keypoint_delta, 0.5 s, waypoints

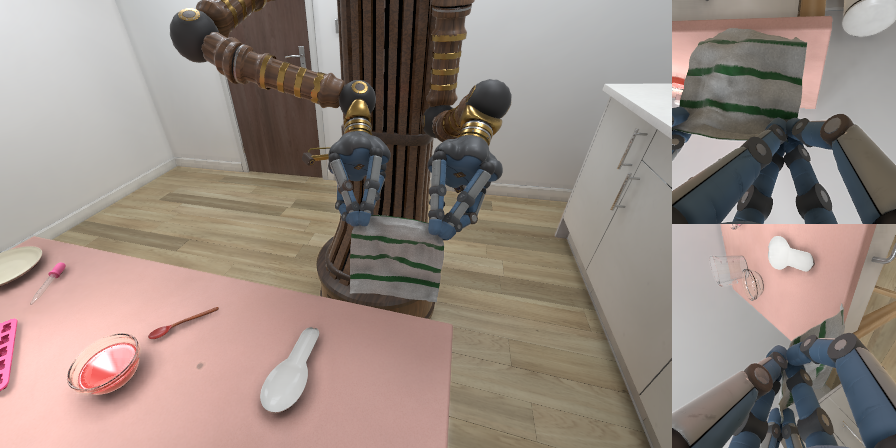R 22 334 508, -5 56 -83, 81 51 29, 0, tips 0 -7 182, 16 1 173, 3 10 184, -11 0 184. L 162 333 461, -45 55 -70, 75 66 4, 6, tips 0 15 179, 10 2 184, -2 -10 184, -7 3 183. Camera 1309, -4 56 83, 100 7 0

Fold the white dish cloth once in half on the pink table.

R500560510496498499504502501t500520489i496499498m497473485r527500484 L500560510496496500504504500t500488493i472498485m502529483r527497484
